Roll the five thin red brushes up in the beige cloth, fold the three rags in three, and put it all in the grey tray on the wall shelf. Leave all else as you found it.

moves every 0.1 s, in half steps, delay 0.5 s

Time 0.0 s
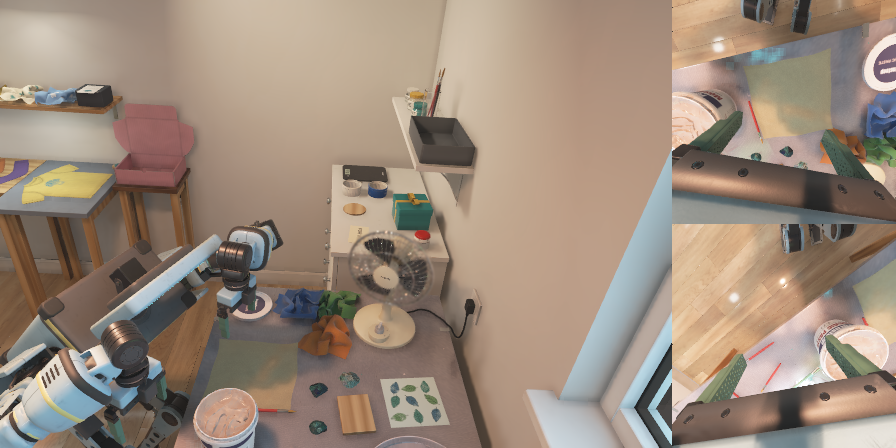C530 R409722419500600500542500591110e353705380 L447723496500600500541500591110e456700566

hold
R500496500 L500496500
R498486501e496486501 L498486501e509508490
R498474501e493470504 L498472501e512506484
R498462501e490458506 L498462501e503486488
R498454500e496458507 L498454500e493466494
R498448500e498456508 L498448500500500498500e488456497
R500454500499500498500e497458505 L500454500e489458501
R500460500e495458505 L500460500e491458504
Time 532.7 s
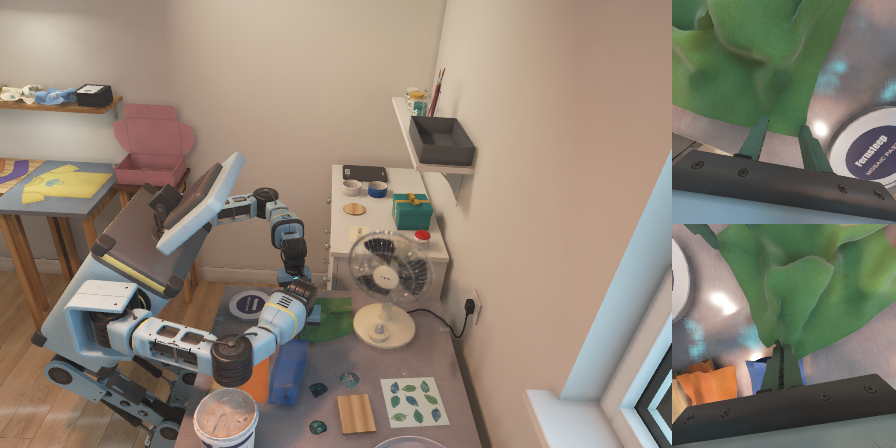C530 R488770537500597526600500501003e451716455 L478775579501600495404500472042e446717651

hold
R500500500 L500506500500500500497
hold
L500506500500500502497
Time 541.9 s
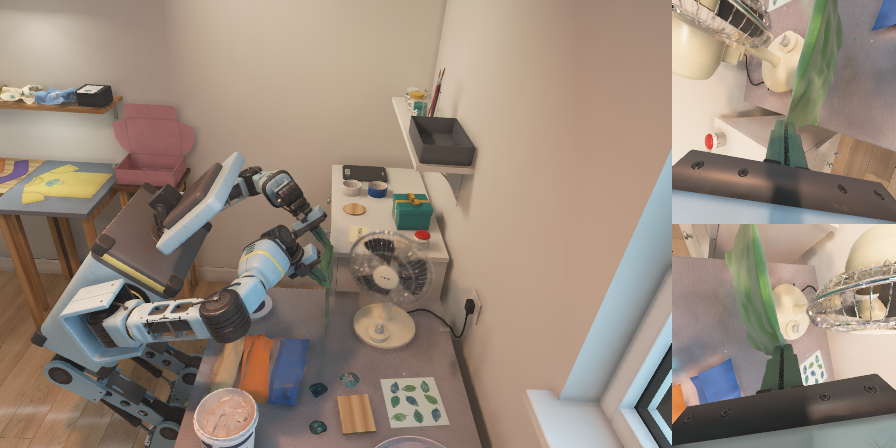C530 R503721545564575517576436497003e447686461 L506722594562575479423564502002e432702667

R506524501500500498500 L508524502500500500500
R448542502500500516500 L450544502500500516500
R423558502502500527500e499508487 L423556504502500527500e478502521
R425566502502500533500 L425564502502500533500
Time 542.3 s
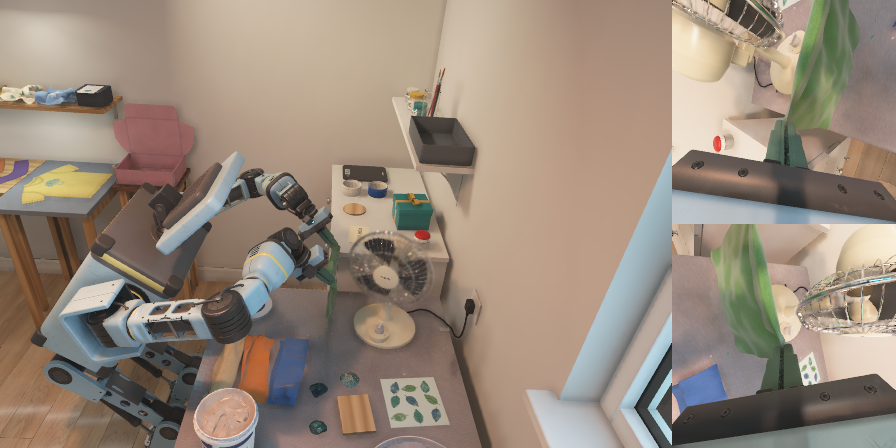C530 R514722544570570516571430498003e449689463 L516723593569570479429570502002e435704665

R435566503502500535500 L435566503502500535500
R442562502502500535500 L442564502502500535500
R444558503500500535500 L444560503502500535500
R444556503502500535500 L444558503501500537500
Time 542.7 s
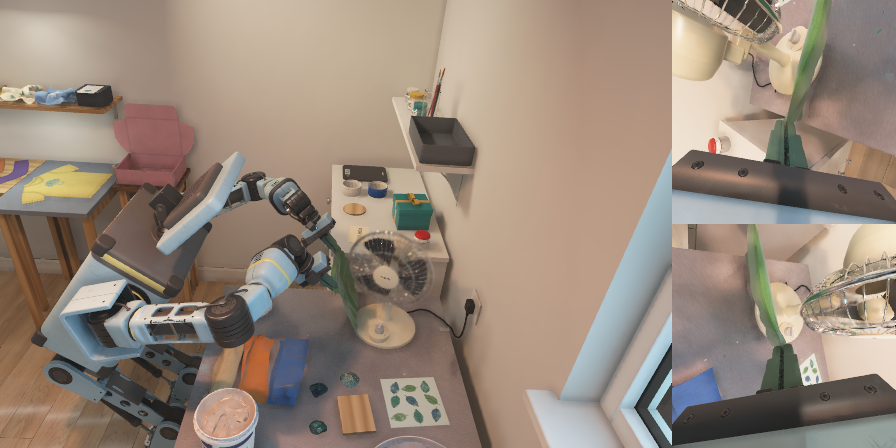C530 R508730545564575517576435497003e449691462 L511731594563575479424565502002e433706666

R442556502501500537500 L442556502501500537500
R442556502501500539500 L442556502501500537500
R442554502501500537500 L442552502501500537500
R446550501502500535500 L448548502502500535500e505508495
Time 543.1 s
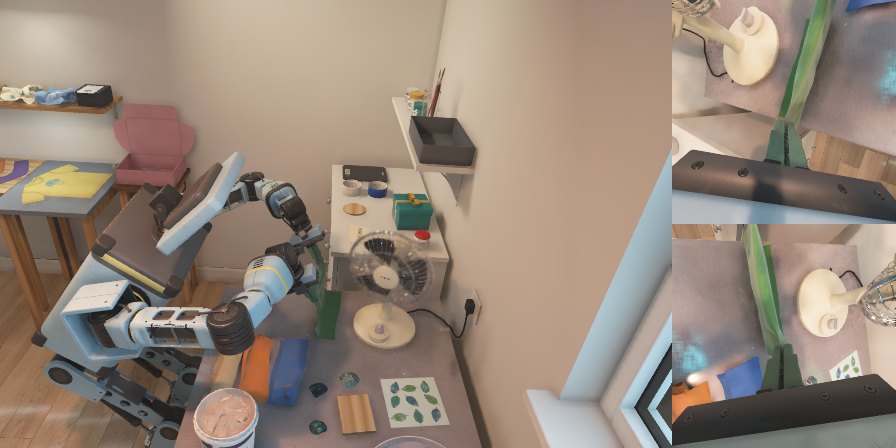C530 R495744545543588517590457497003e450697461 L497745594542589480410543503002e432709668

R467530500501500523500 L467530500501500523500
hold
hold
hold
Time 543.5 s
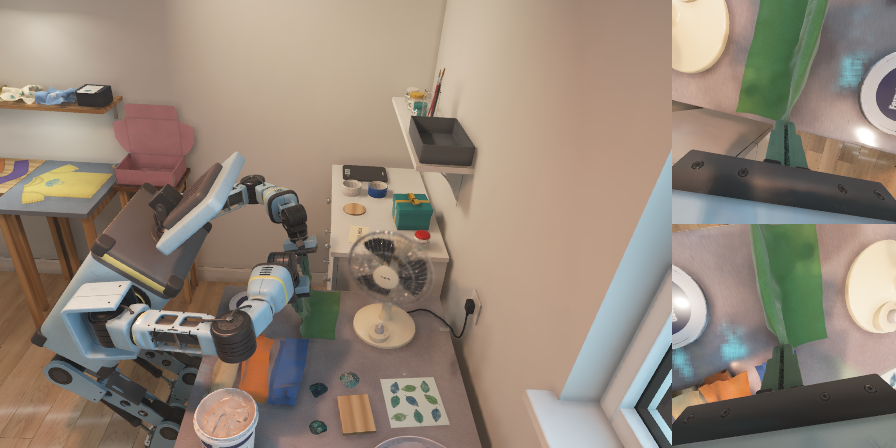C530 R482756545517597518598483497003e452704461 L485757595516597480401517503002e432712668

R500500500
hold
R498502501501500504500 L498502501501500502500
R489512501499500514500 L491510502503500513500
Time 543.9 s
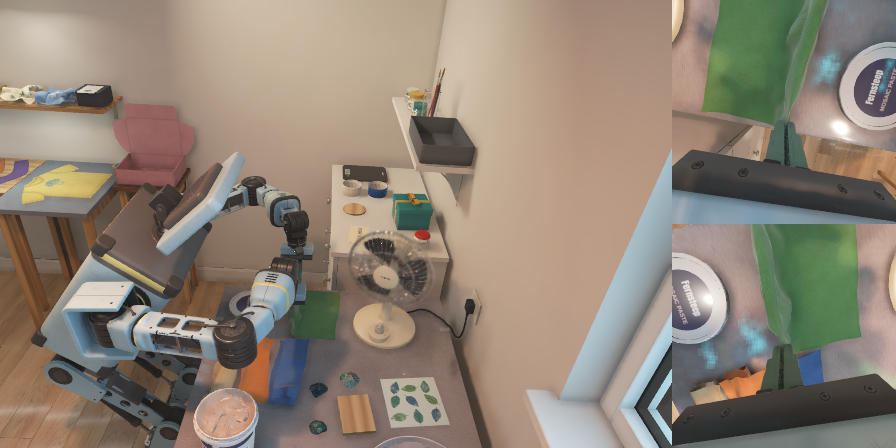C530 R478759545508598518600493497003e452707461 L481760595506598480400507503002e433713667

R479520501497500522500 L484520500504500524500
R475524500495500528500 L482526498505500528500
R475524500497500530500 L482526498507502529500
R475524500497500530500 L482524500507502531500
R475524500496498532500 L482522500504500532500
R477522502496498532500 L481520502504500532500
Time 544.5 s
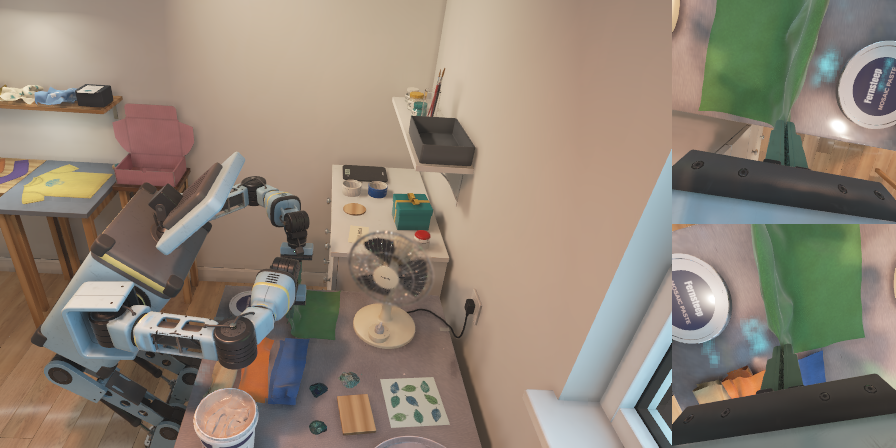C530 R477761546501598518600499497003e453709463 L480762595500598482400501503002e434713666

R481520502497500530500 L483520502505502528500
R485518501496498516500 L488518499506502516500
R490518500496498501500 L492518500505502503500
R490516500495498495500e500494500 L494514501505502495500
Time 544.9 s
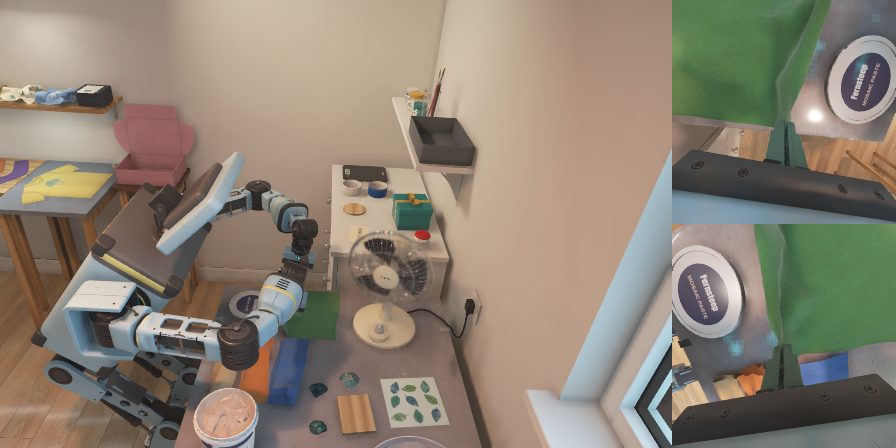C530 R471766546480597515598521497003e454714466 L476767594478597486402479503002e439716660

R492514500495498495500 L494514501504502493500
R498512501497500487500 L500512500502500484500
R502512500497500479500 L502512500501500478500
R502510500498500475500 L502510500500500475500e485490519
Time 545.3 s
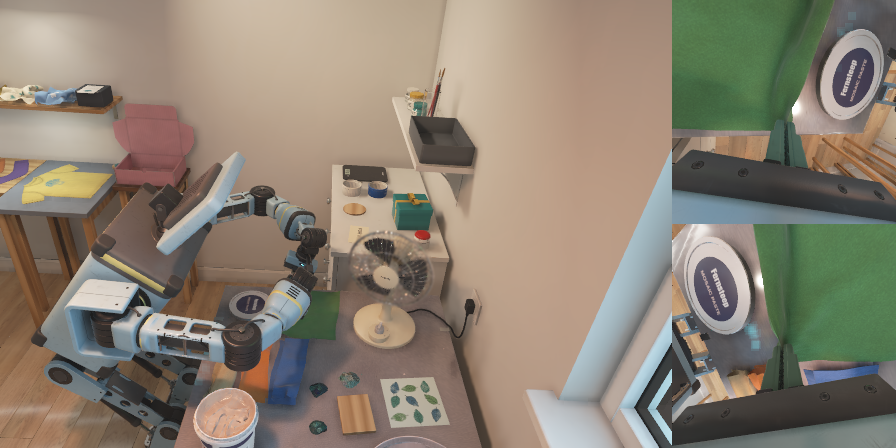C530 R468770546464593512593537497003e454718470 L473771595463592490407463503002e442718657

R502508499498498477500 L502510500501500478500
R502504499498500485500 L502504499499500485500
R502502500499500494500
hold
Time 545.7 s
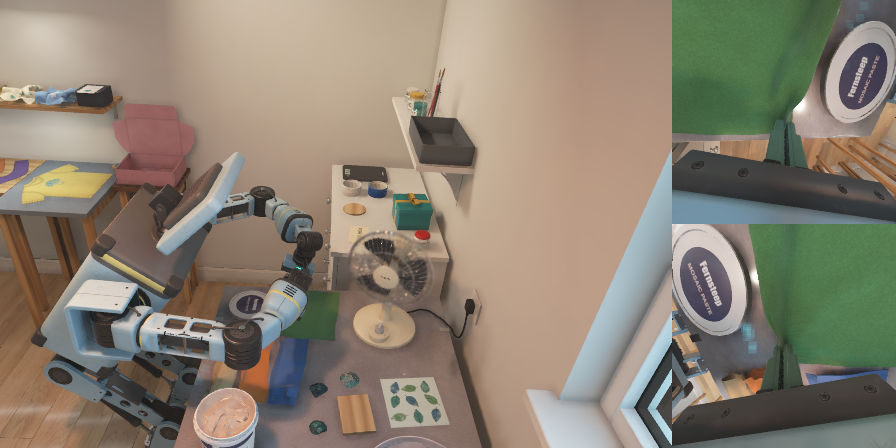C530 R466773546471595509596529497003e454716469 L472774595471595493404471503002e440718659

R500500500
hold
R500500500 L500502500500500498500
R502502500498500491500 L502504500500500490500
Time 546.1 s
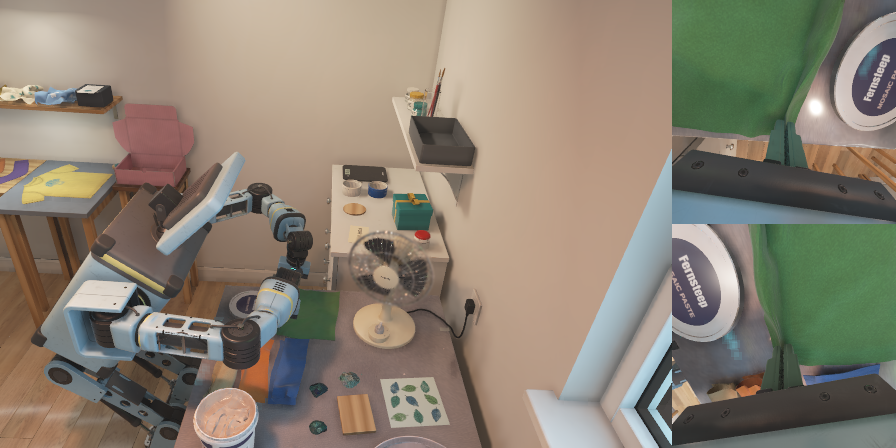C530 R467775546485599507599516496003e454715468 L472776595484598493401484503002e438717662

R504504499498500483500 L504504501502500482500
R502504500499500479500 L504504501501500480500
R502504500498500481500 L502504500500500482500
R502502500499500487500 L502504500499500487500
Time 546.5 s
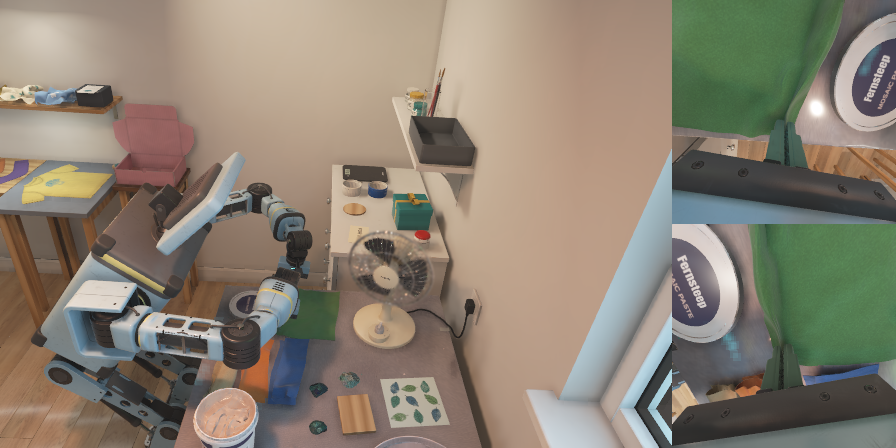C530 R467775546485599508599515497003e454715468 L472776595484599493401485503002e438717662

hold
hold
R502502500500500500540 L500502500500500500540
R502502500500500500540 L500502500500500500540
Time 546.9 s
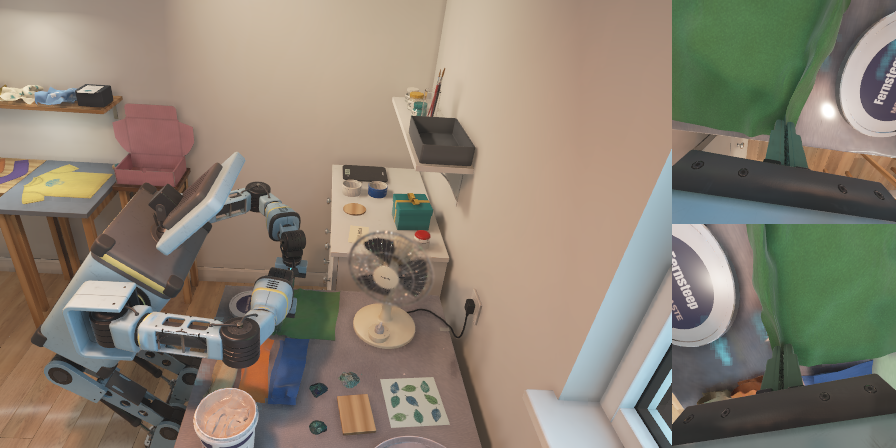C530 R467776546498600506600502497003e454712467 L473776595498600494400498503002e436717664

R500502500500500500540 L500502500500500502537
R500502500500500500531
hold
hold
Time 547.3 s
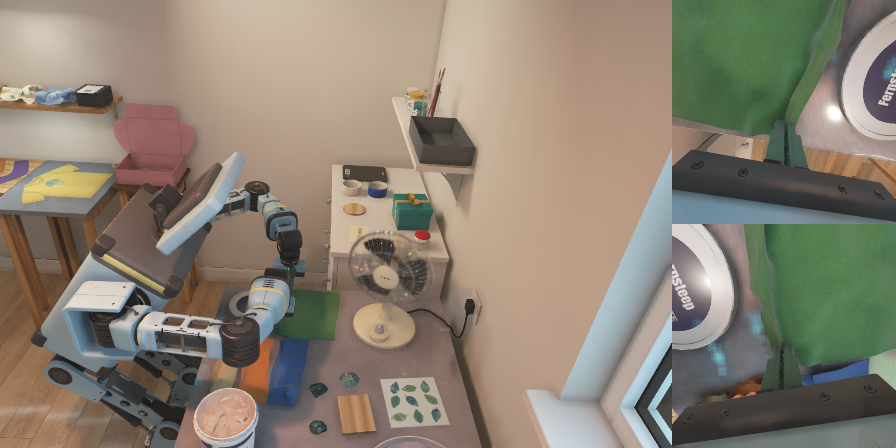C530 R468776546500600506600500496003e454712467 L473776595500600494400500503011e435717665

hold
hold
R509490498 L511490499
R521478499 L521478499
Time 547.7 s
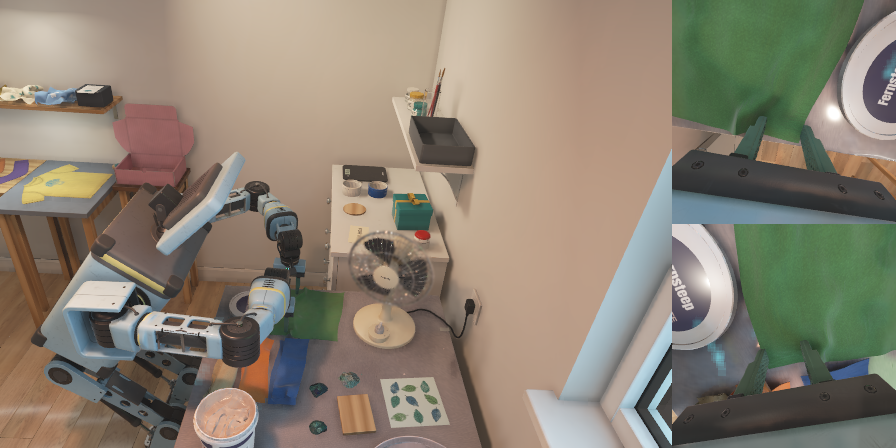C530 R468776546500600506600500496047e454712467 L473776595500600494400500503048e435717665

R537472499 L538474497
R552474498 L552476496
R567480496 L567482496
R575488496 L575488496
R575498496 L577496496
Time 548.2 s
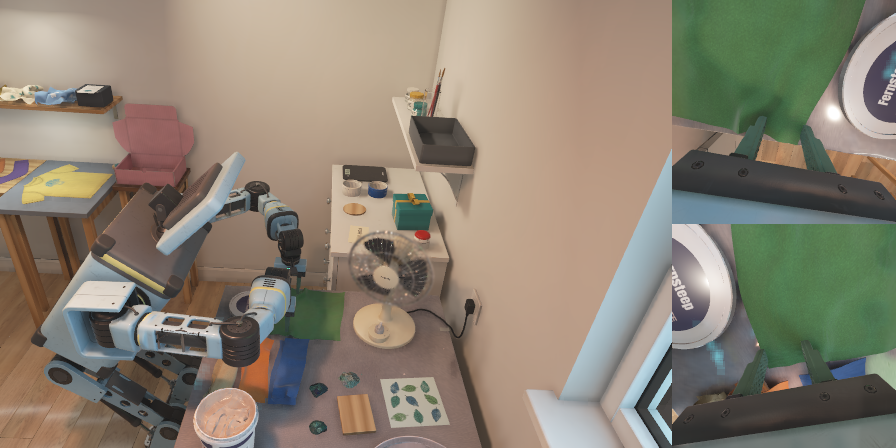C530 R470774546500600506600500496048e454711467 L475774595499600494400500503048e436716664

R574504493 L576504494e532496454
R572510491 L574512493
R567514494 L568514492
R542512496 L542510496
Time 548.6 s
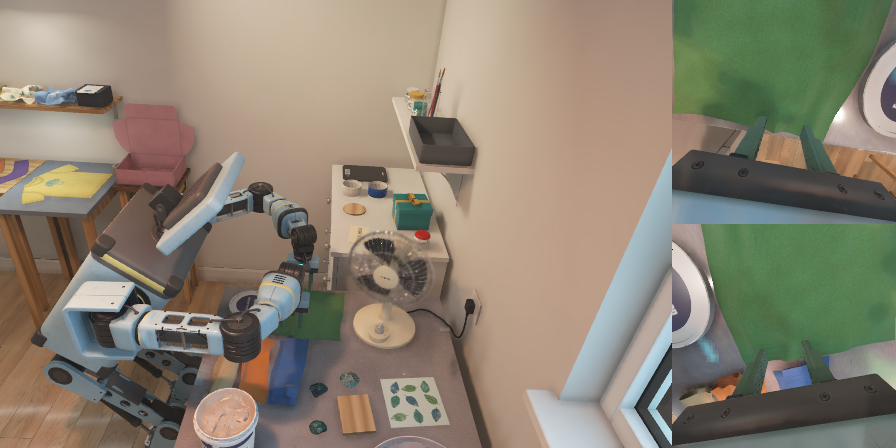C530 R483769545500600506600500496048e454710470 L489770594499600494400499503048e441715658

L515502499500500498500
R500498500499500498500
L500500500
hold
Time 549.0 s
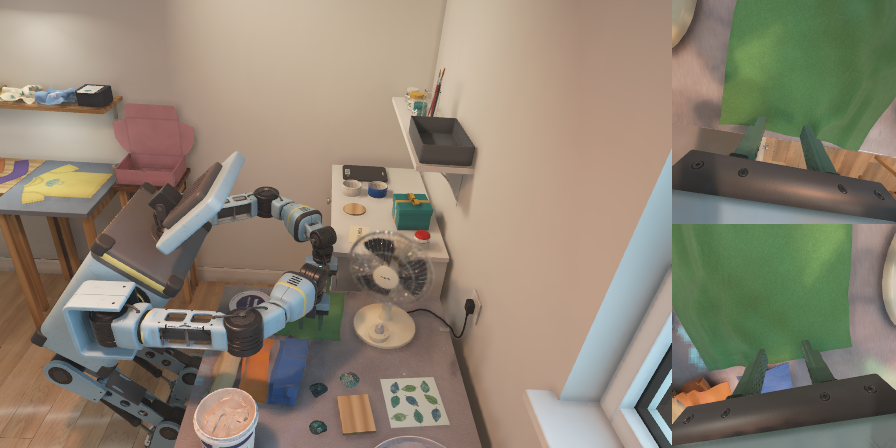C530 R498771544499600506600501497048e455713477 L504772593499600493400499503048e448716648

R500502500500500500496 L500502500500500500496
R498506500 L494506499
R496512499 L492512500
R496516499 L490516500
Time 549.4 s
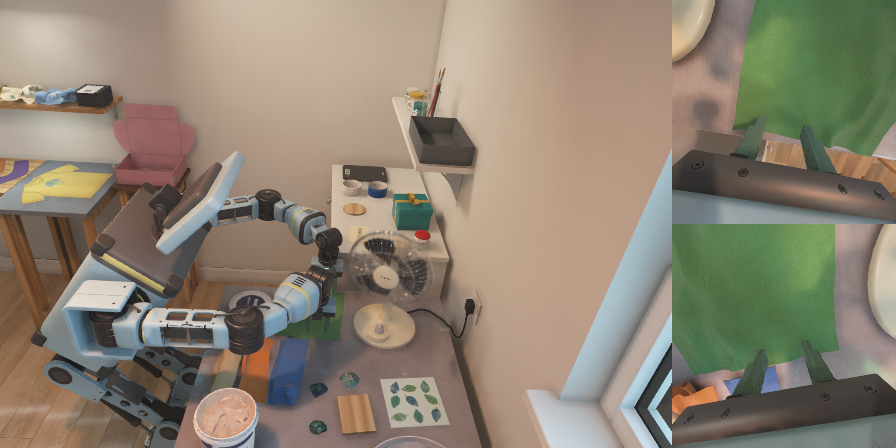C530 R500771544500600506600500496048e455713478 L506772593500600494400500503048e449716646

R497516497 L490514500
R497516497 L494514499
R498516500 L498516500
R500510500
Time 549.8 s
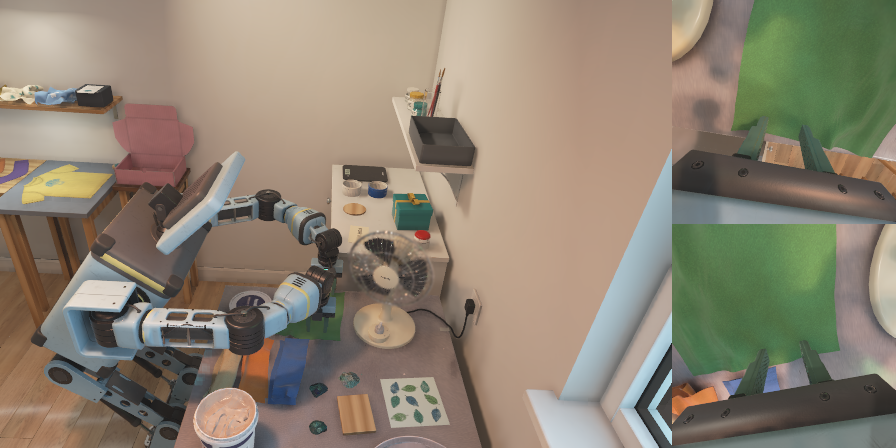C530 R500772544500600506600500496044e455713478 L505774592500600494400500503044e448716647

L500508500
hold
hold
R500508500500500500497 L500508500500500500497
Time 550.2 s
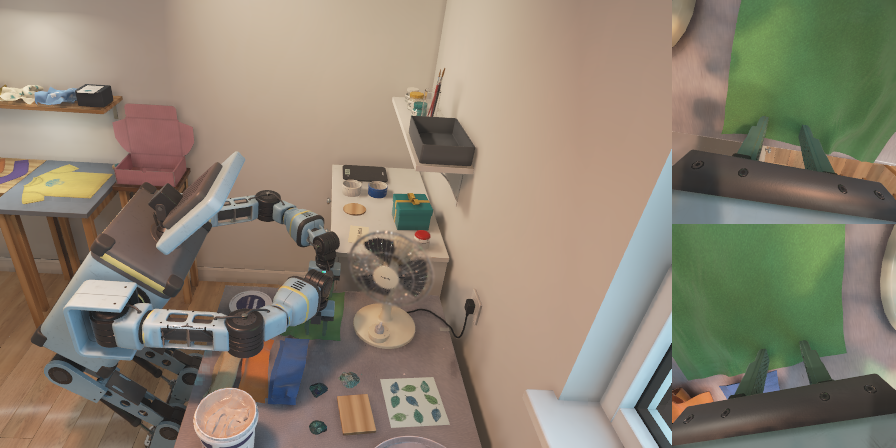C530 R499775543500600506600500496044e455715477 L504776592500600494400500503044e448718648

L500508500500500500508
R500508500500500500497 L500508500500500500497
R502508500
R502508500500500500497 L500508500500500500497
hold
R502508500500500500497 L502508500500500502497
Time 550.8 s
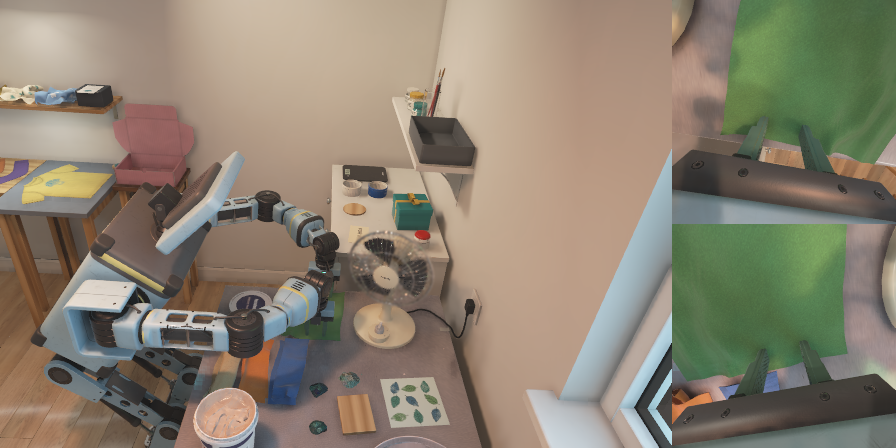C530 R499776543500600506600500497041e455715477 L504776592500600494400500503041e448718648

hold
R502508500500500500497 L500508500500500500497
hold
R500508500500500500497 L500508500500500500497
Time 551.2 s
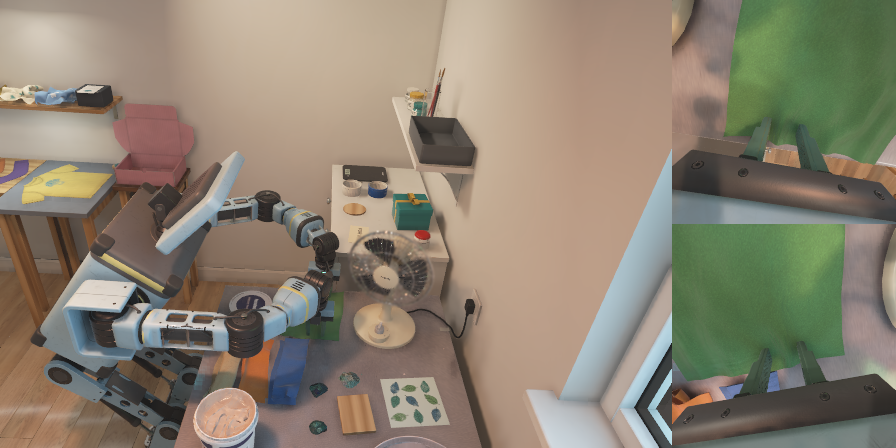C530 R499776543500600506600500497036e455715477 L504776592500600494400500503035e448718648

hold
R500508500502500500497 L500508500500500502497
hold
R502508500500500502497 L500508500500500500497
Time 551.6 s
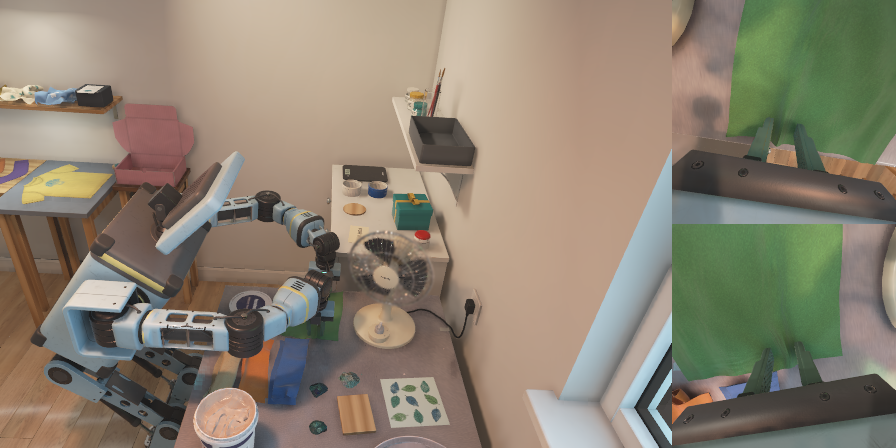C530 R499776543500600506600500496030e455715477 L504776592500600494400500503030e448718647

hold
R500508500500500500497 L500508502500500500497
hold
R500508498500500500497 L502508500500500502497
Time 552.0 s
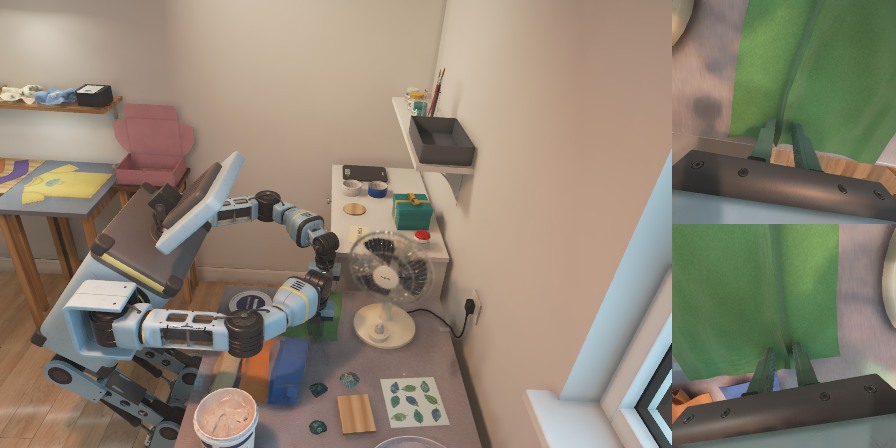C530 R499775543501600506600500496025e455715477 L504776592500600494400500503024e448718647

hold
R502508499500500500497 L500508500500500500497
hold
R500508500500500500497 L500508502500500500497
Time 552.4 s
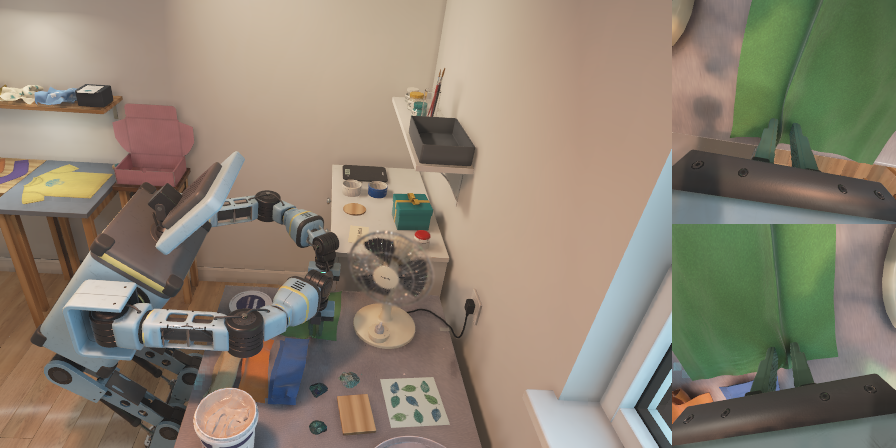C530 R499776543500600506600500497019e455715477 L504776592500600494400500503018e448718648

hold
R500508500500500502497 L500508500500500502497
hold
R500508500500500502497 L500508500502500500497
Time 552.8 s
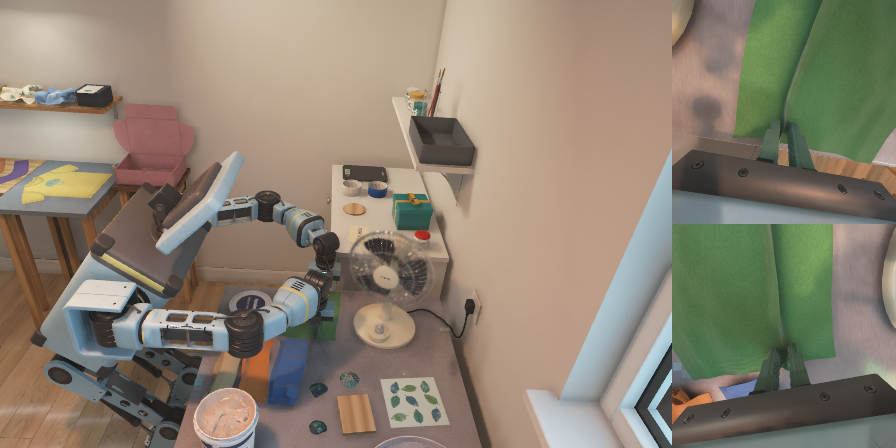C530 R499775543501600506600500497013e455715477 L504776592500600494400500503013e448718648

hold
hold
hold
hold
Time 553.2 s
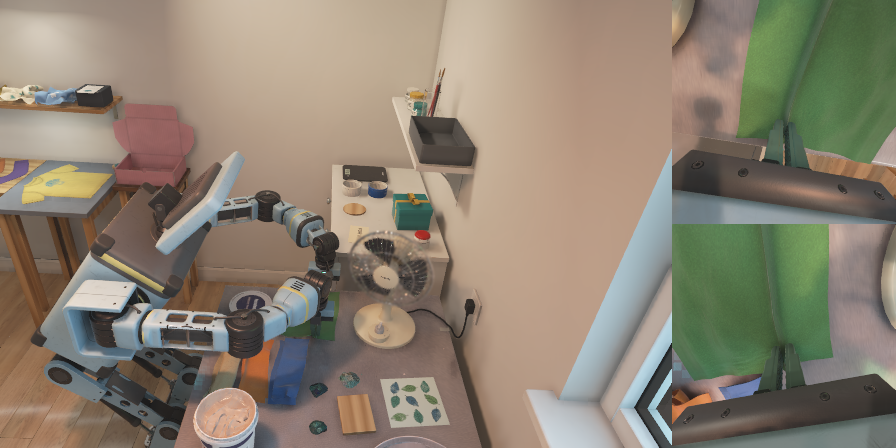C530 R499776543500600506600500497006e455715477 L504776592500600494400500503004e448718647

R500508500500500500508 L500508500500500502508
hold
hold
hold
hold
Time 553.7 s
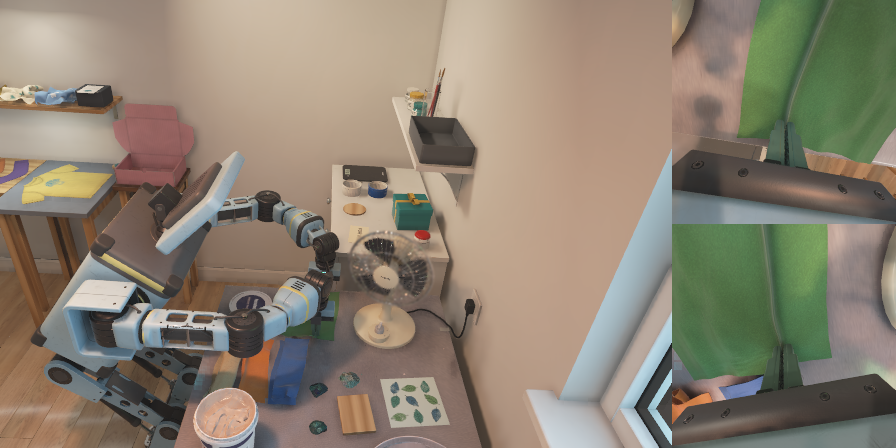C530 R499775543500600506600500497002e455715478 L504776592500600494400500503002e448718647

R498500500502500500506 L498500501498500500506
R498492500 L498492501
R498482500 L498482501
R496474499 L496474501500500502500
R494470499502500500500 L496470501498500501500
R492466498504500501500 L493466502496500501500
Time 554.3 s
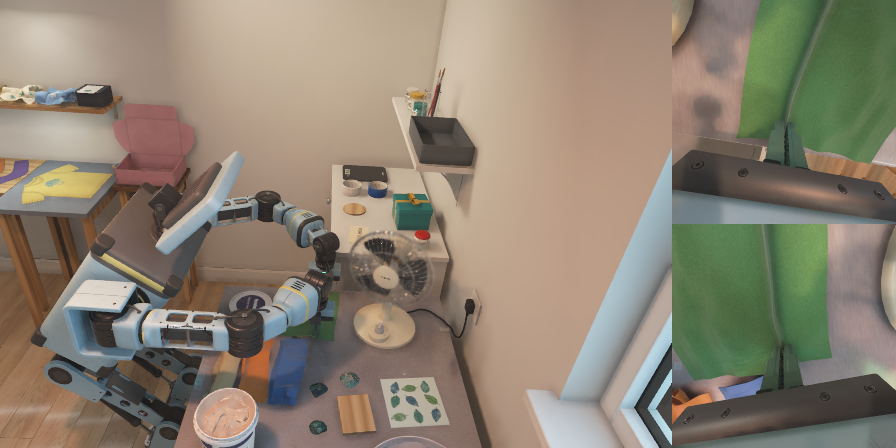C530 R499775543501600506600500497003e455715477 L504776592500600494400500503002e448718648

R492462500506500501500 L489462501496500501500
R489458501506500499500 L489460501496500499500
R488458499e498474485 L487458501496500499500
R486458499504500501500e498472485 L485458501496500501500e491478512
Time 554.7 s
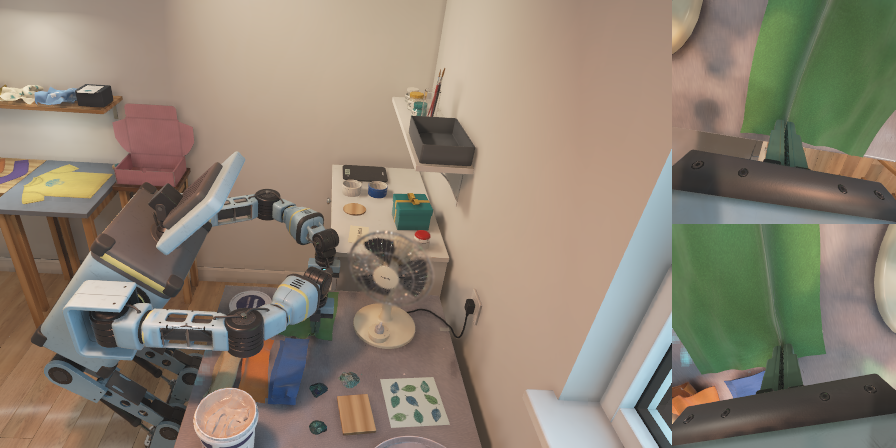C530 R498771543500600507600500497003e455713476 L503771592500600493400500503002e447716649

R484460500504500501500 L485458501496500501500
R485460501504500499500 L485460501496500501500
R490476500 L489478501
L498492501
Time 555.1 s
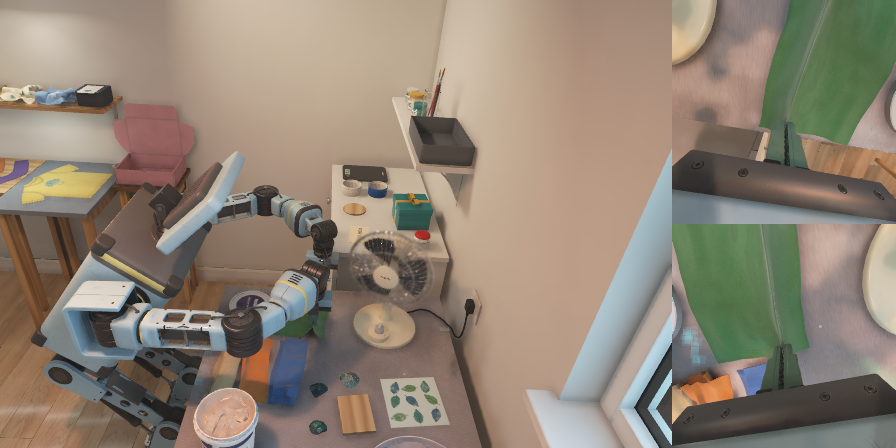C530 R496762543501599511600500497003e454708472 L501763593500599489400500503002e446713651

hold
hold
hold
hold
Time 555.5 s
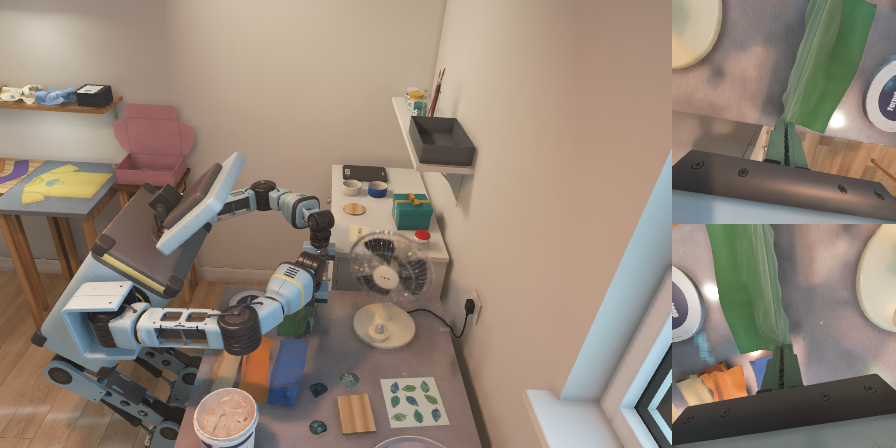C530 R493754543501599514600500497003e453704469 L498755593499599486400500503002e444709654

hold
hold
hold
hold
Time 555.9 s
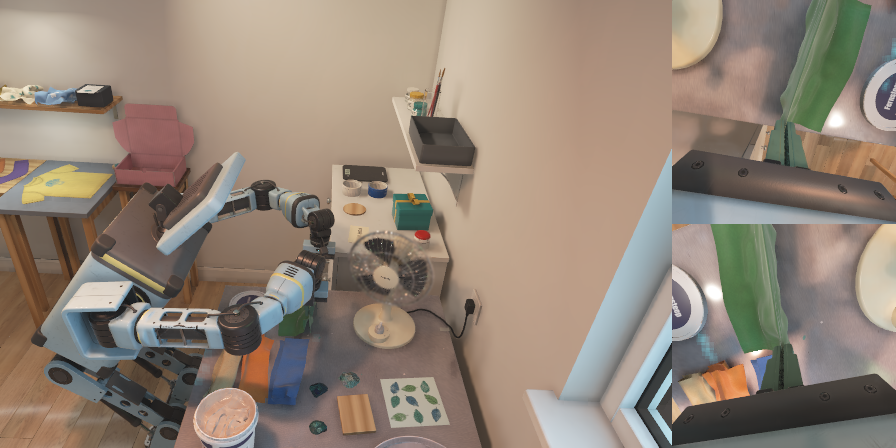C530 R493754543501599514600500497003e453704469 L498755593499599487400500503002e444709653

hold
hold
hold
R500500500
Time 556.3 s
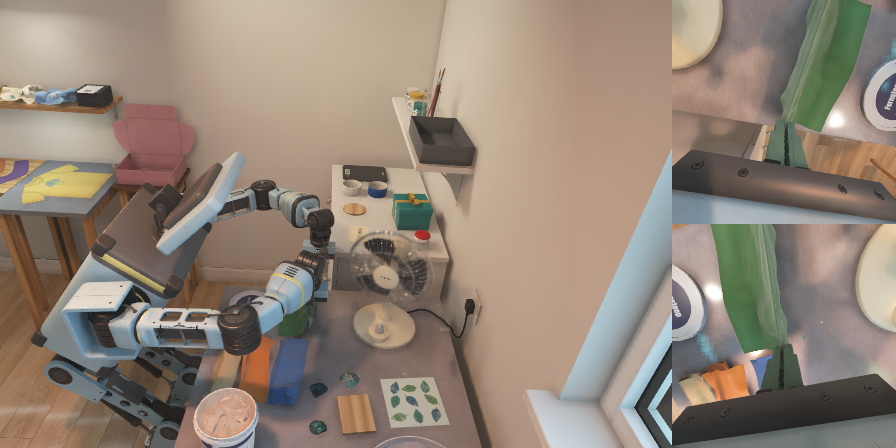C530 R493754543501599514600500497003e453704469 L498755593499599487400500503002e444709653

hold
hold
hold
hold
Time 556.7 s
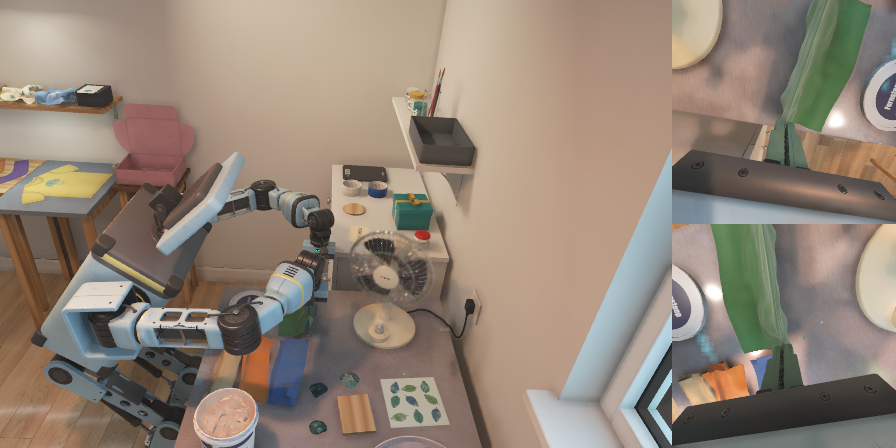C530 R493754543501599514600500497003e453704469 L498755593499599487400500503002e444709653

hold
hold
hold
hold
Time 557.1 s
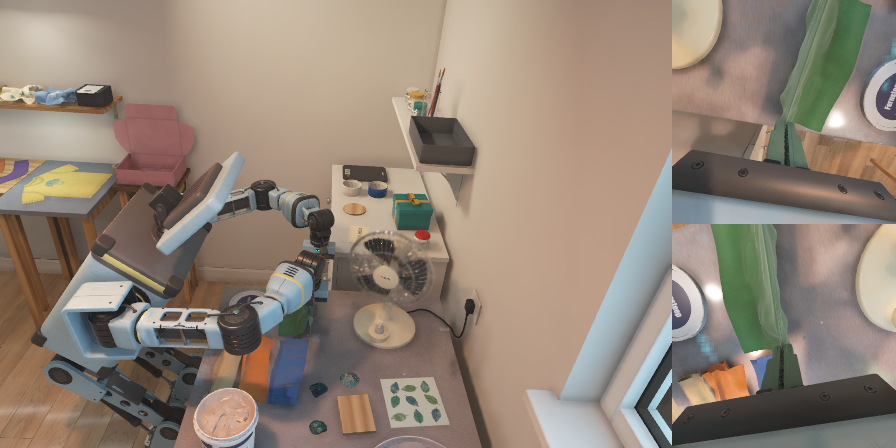C530 R493754543501599514600500497003e453704469 L498755593499599487400500503002e444709653

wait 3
R484504500500500498500 L484504500499500496500
R469508501500500492500 L468508503498500491500
R467510500499500485500 L467510502499500485500
R473512502501500480500 L473512502499500479500
R477516501499500477500 L477518501499500477500
R477518501499500477500 L479520501499500477500
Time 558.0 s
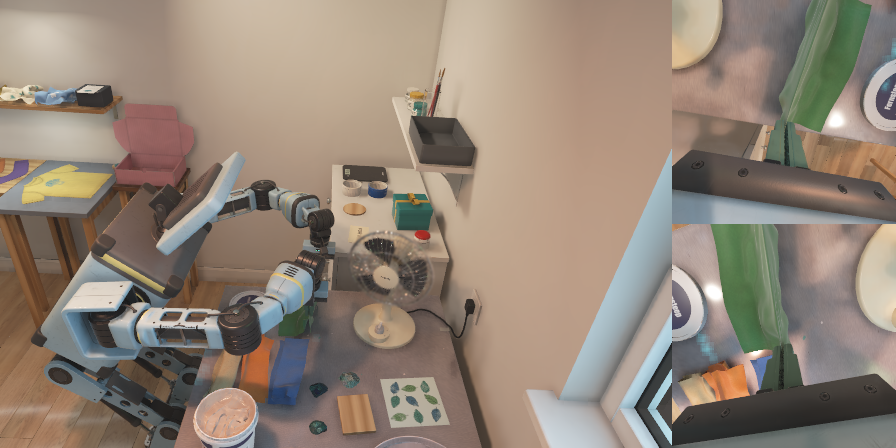C530 R493754543501599514600500497003e453704469 L498755593499599486400500503002e443709655

R477520501499500479500 L477520502499500479500
R477524501498500481500 L477522502498500481500
R477524501498500481500 L479524501498500481500
R477526501498500481500 L479526501498500481500
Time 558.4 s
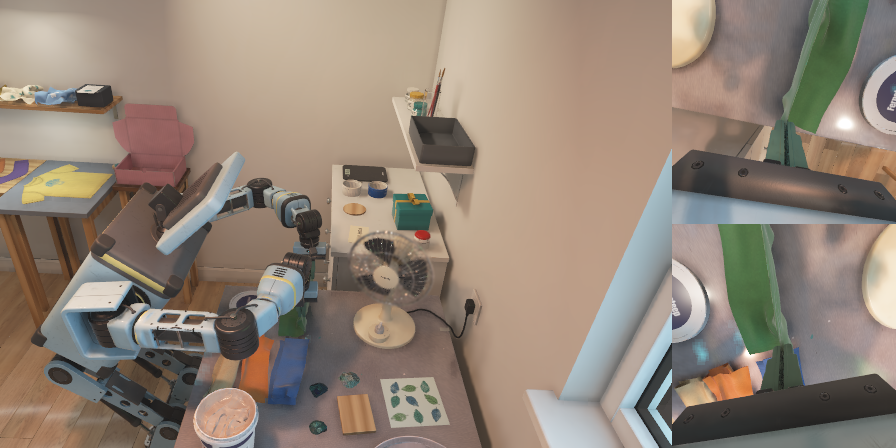C530 R486757543513598514599487496003e452703463 L491758593512598486401513503002e437711662

R479526501498500481500 L479526501499500479500
R482526500499500479500 L481526502499500477500
R484524500499500477500 L484524500499502477500
R484522500499500477500 L485522501499500477500
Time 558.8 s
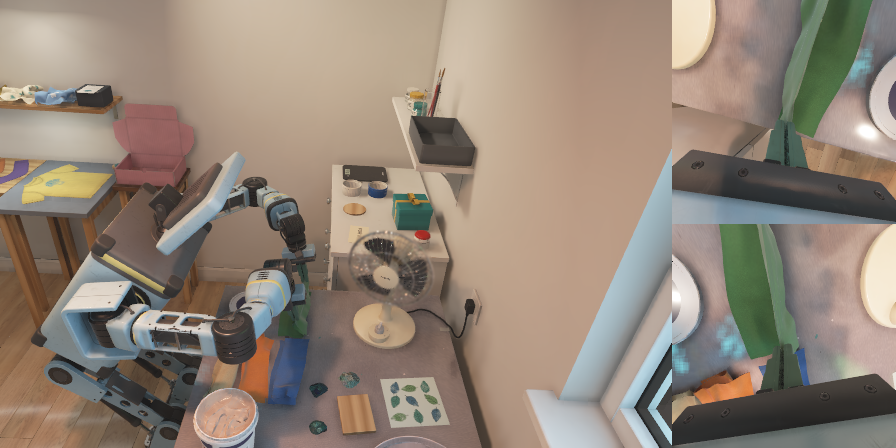C530 R482762544528595513596472497003e452703461 L486763593527595485404528503002e432714668

R484520500499500479500e503500513 L485520502501500480500
R485518501498500483500e503500511 L485518502500500484500
R487516501498500483500 L487516501500500484500
R487514501499500485500 L488516499499500485500
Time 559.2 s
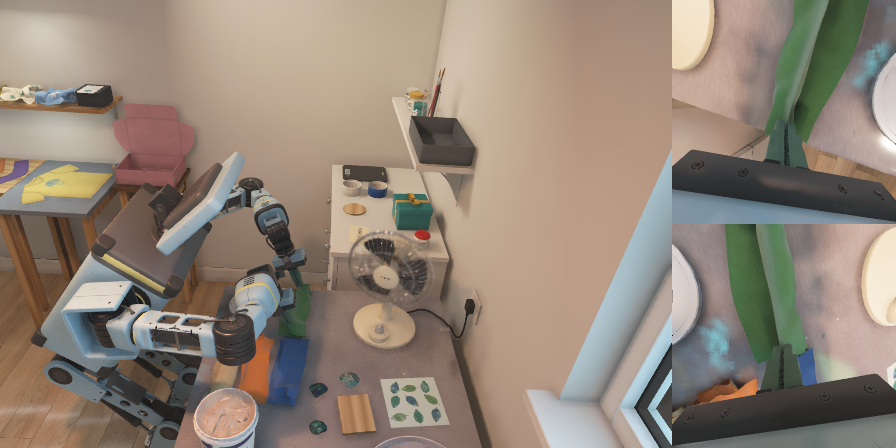C530 R477767544543590512590458497003e452705461 L482768593542589485410543503002e427718672

R492508500 L492510500498500491500
L498502501499500496500
R500500500500500498500
hold
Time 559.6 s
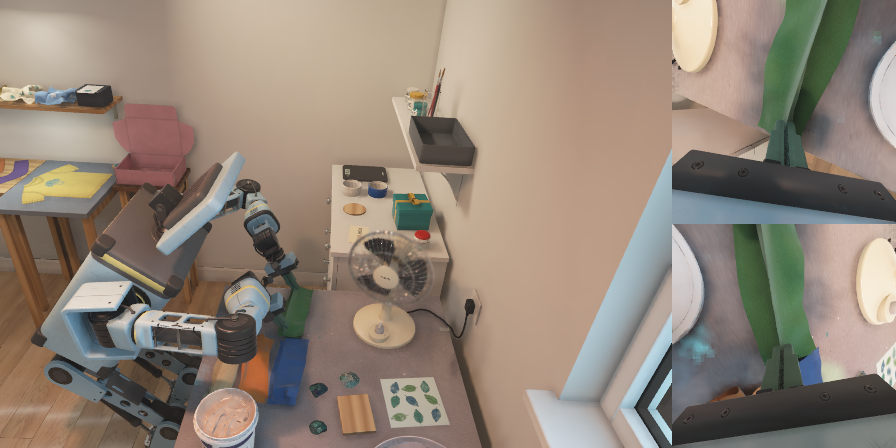C530 R474771544555583512583445497003e453706464 L479772593554583484417555503002e423721674

hold
R494500499 L496500501
R490500500 L492500500
hold
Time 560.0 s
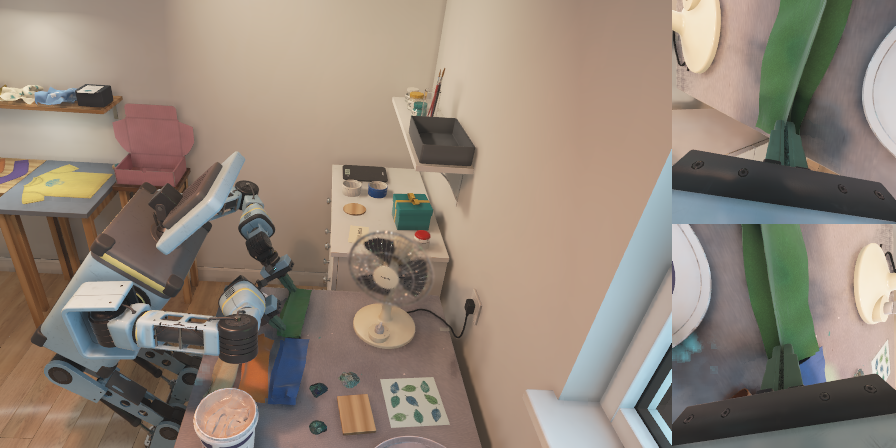C530 R473773544560579512580440497003e453707465 L478774593559579484420560503002e422723675

L498500501
hold
hold
hold
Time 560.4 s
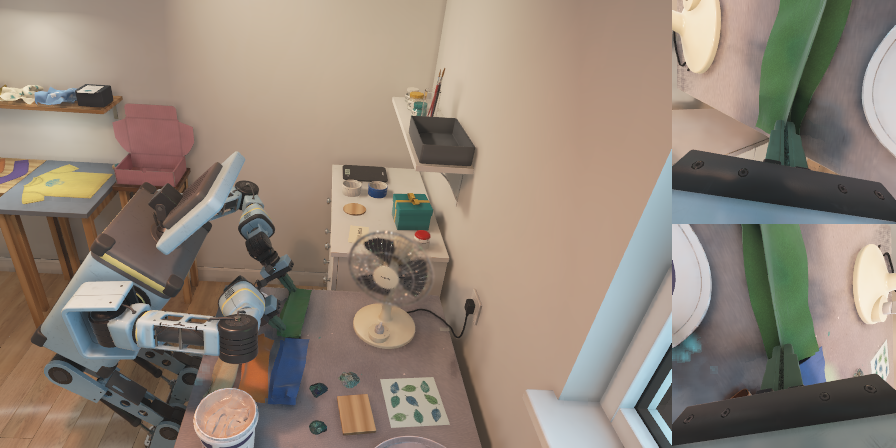C530 R472773544560579512580440497003e453707465 L477774593559579484420560503002e422723675

R494496501500500502510 L494496501500500502511
R488490499499500504500 L490490500501500504500e501488502
R485486501501500504500 L487486501501500504500e502484500
R487486501501500506500 L486488499501500506500
R487486501500500508500 L485488501500500508500
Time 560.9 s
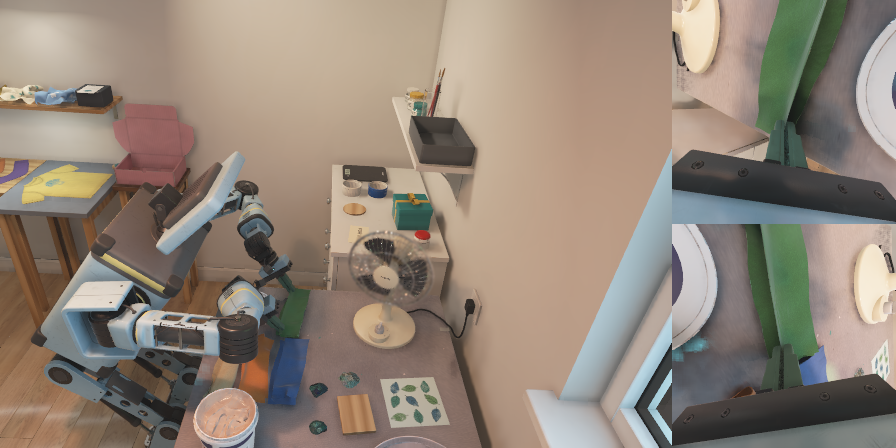C530 R472773544560579512580440497003e453707465 L476774594559579484420560503002e422723675

R487484501500500510500 L485484501500500510500
R488484499500500510500 L487482501501500511500
R490480500501500513500 L490480500501500513500
R492476500502500519500 L492476500502500519500
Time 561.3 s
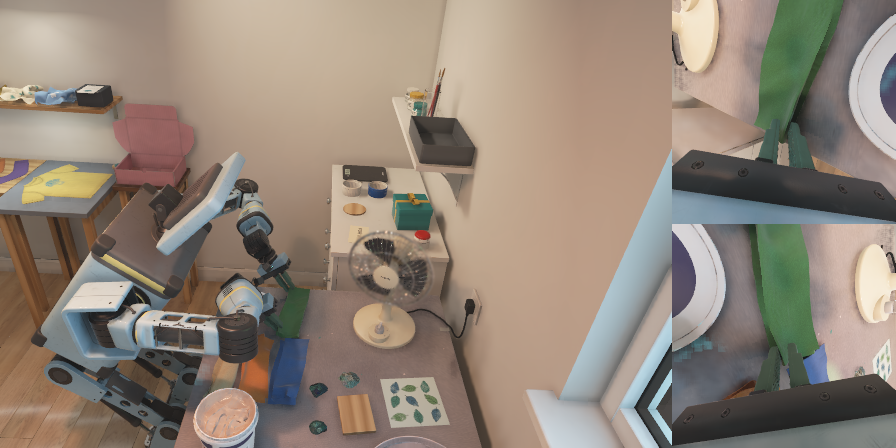C530 R469771544557581512582443497013e453706465 L474771594556581484418557503013e422720676

R496472501500500525500e495480488 L496472501500500525500
R500470500500500527500e495480488 L500468500502500527500
R504466499501500529500e495486488 L504468499501500529500
R513466499503500532500 L511466499501500531500
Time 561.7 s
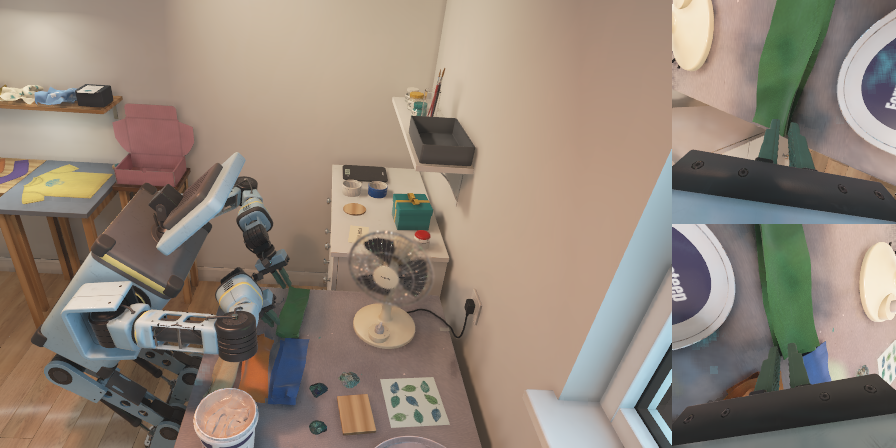C530 R466767544551585512586449497013e452704463 L471768594550585484414551503013e422718676

R519466498503500532500 L517466498503500532500
R523468499501500531500 L523466499502500533500
R525470500501500529500 L523468498501500531500
R514482501502500519500 L515480499500500518500
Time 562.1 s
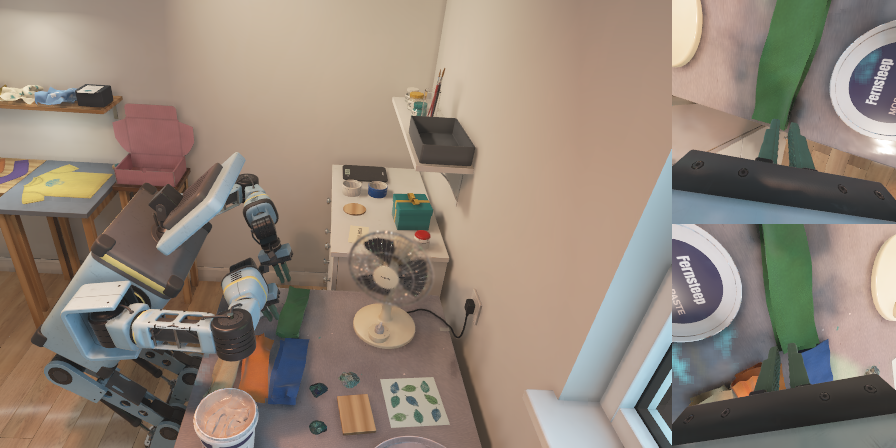C530 R466760544533594512594467497013e451700461 L471761594532594485406533503013e425713673

R504494499500500508500 L504494499501500506500
hold
R500500500 L500500500
R502504500498500500533 L502504500500500500533
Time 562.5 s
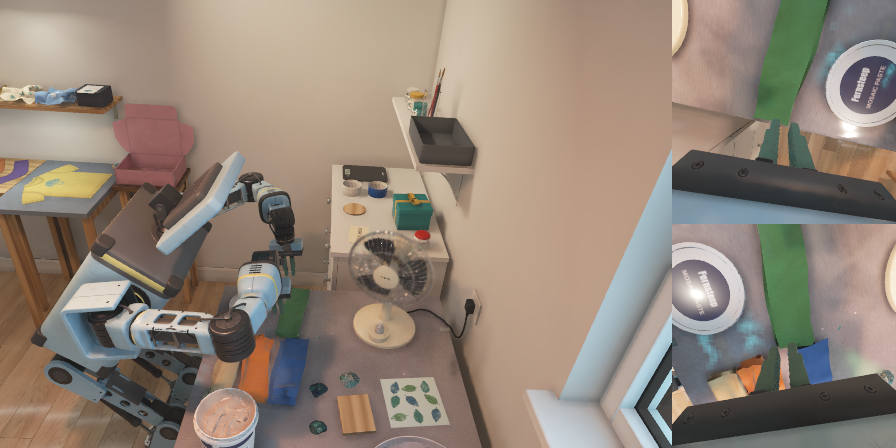C530 R470753544511598514599490497013e451700460 L475754594509599486400509503013e432709667

R511524499495500503500 L510524500503500503500
R519548498492500506500 L521548499509500506500
R523558499492502508500 L523558498510500509500
R521554499492500508500 L521554499510500509500e522510477
